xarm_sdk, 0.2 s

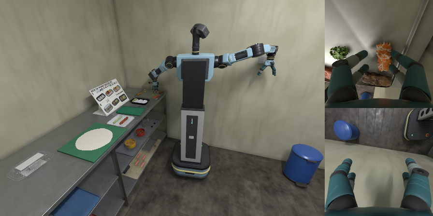R 215 -671 1134, 0 0 -100, 0 100 0, 112, tips 19 -66 131, 19 66 131, -19 66 131, -19 -66 131. L 463 511 829, 1 0 -100, 100 -3 1, 47, tips 19 32 131, 19 -31 131, -19 -32 131, -19 32 131. Base. Camera -1449 -35 1576, 87 21 -45, 21 -98 -5
right.set_servo_cartesian([214.9, -671.1, 1133.6, 179.9, -0.1, -180.0])
right.set_gripper_position(850)
right.move_thumb(18.6, -65.9, 131.2)
right.move_index(18.6, 65.7, 131.2)
right.move_middle(-18.6, 65.7, 131.2)
right.move_ring(-18.6, -65.7, 131.2)
left.set_servo_cartesian([463.0, 511.1, 829.2, 179.4, 0.1, 88.4])
left.set_gripper_position(360)
left.move_thumb(18.5, 32.0, 131.3)
left.move_index(18.6, -31.5, 130.6)
left.move_middle(-18.6, -31.7, 130.7)
left.move_ring(-18.6, 31.9, 130.7)
base.move(0.0, 0.0, 0.0)

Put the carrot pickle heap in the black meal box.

right.set_servo_cartesian([215.3, -671.2, 1133.5, 180.0, 0.0, -180.0])
left.set_servo_cartesian([465.5, 510.9, 833.8, 179.5, 0.3, 88.4])
left.set_gripper_position(363)
left.move_thumb(18.5, 32.0, 131.4)
left.move_index(18.6, -31.8, 130.6)
left.move_middle(-18.6, -32.1, 130.8)
left.move_ring(-18.6, 32.1, 130.7)
base.move(-0.1, -0.1, 0.0)
